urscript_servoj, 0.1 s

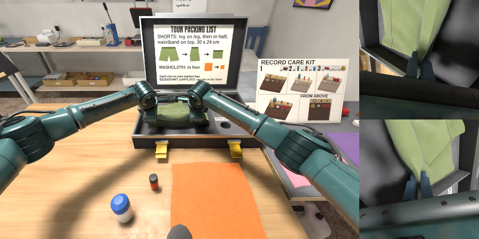R joints 70 10 -67 62 40 -74 -42, 672 -62 852, 53 1 -85, 85 -1 53, 8. L joints 77 21 -82 69 53 -68 -37, 669 111 853, 53 -1 -85, -85 0 -53, 8. Torso joints 327. Base. Head 0 38. Camera 116 0 1268, 79 0 -62, 0 -100 0
servoj([1.2135, 0.1830, -1.1627, 1.0876, 0.7034, -1.2910, -0.7316]) # right
rq_move(237) # right
servoj([1.3459, 0.3598, -1.4277, 1.1968, 0.9235, -1.1787, -0.6542]) # left
rq_move(237) # left
set_torso([0.327])
set_base([0.000, 0.000, 0.0000])
set_head([0.0003, 0.6627])

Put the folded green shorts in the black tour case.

servoj([1.2110, 0.1807, -1.1600, 1.0832, 0.7179, -1.3044, -0.7388]) # right
rq_move(242) # right
servoj([1.3420, 0.3603, -1.4255, 1.1987, 0.9392, -1.1928, -0.6604]) # left
rq_move(242) # left
set_base([0.000, 0.000, 0.0001])
set_head([0.0018, 0.6621])
